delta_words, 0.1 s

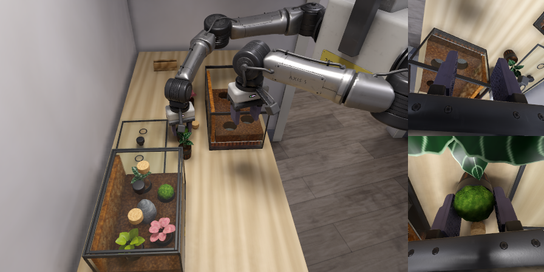R -86 690 746, 0 100 0, -96 0 -29, 46. L 114 493 589, 0 100 0, -95 0 -31, 48. Base. Camera 739, 0 70 72, 100 0 0

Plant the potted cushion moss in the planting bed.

R up 3 close 1 L right 0 B500500500
